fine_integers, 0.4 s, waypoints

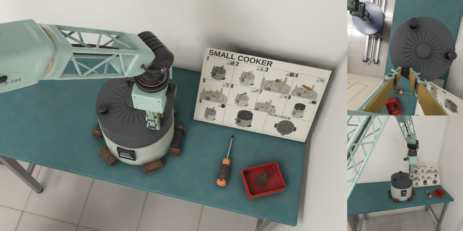R 678 -501 1014, 0 -1 -100, 100 3 0, 28. Base. Camera 168 -679 2141, 43 10 -90, 24 -97 0
67756,-50090,101405,21825,22540,-55,2841,0,0,0

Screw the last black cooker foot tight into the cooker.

67806,-50073,101330,27187,15680,-74,44,1,-3,1
